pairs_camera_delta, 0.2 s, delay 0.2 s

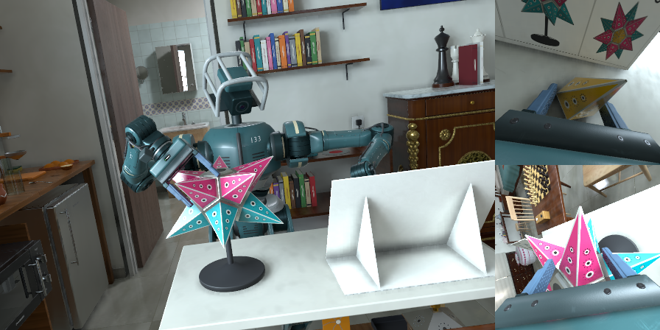R -111 55 985, 73 67 -10, -67 74 6, 89. L 353 204 1205, -8 87 -48, -100 -5 7, 75. Base. Camera 512, -12 -97 -21

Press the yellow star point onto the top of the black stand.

R: position x=-39 y=-16 z=+11 rotation rx=+0.3 ry=-0.1 rz=+0.4 | L: position x=-15 y=-33 z=-4 grip=-9 | base forward=+0 left=+0 turn_left=+0.0
